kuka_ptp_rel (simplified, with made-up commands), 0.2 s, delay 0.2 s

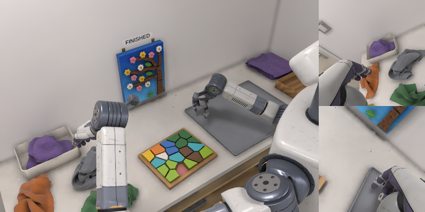R joints 20 29 -12 99 16 -87 34, 567 -324 68, -12 4 -99, 93 -34 -12, 41, tips 15 8 124, 15 85 125, 7 43 74, -10 41 65, -22 39 59. L joints 66 53 -40 110 59 -97 40, 564 284 358, 0 0 -100, -100 0 0, 96, tips 15 12 123, 21 -106 124, 4 -106 125, -12 -107 122, -28 -104 102. Torso joints 748. Base. Camera 13 650 1028, 49 -59 -63, -79 -61 -5

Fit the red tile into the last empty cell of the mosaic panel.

R: PTP_REL {A1 -2.71, A2 3.18, A3 4.29, A4 -1.29, A5 1.76, A6 2.57, A7 -1.03}
R: GRIP(40.6)
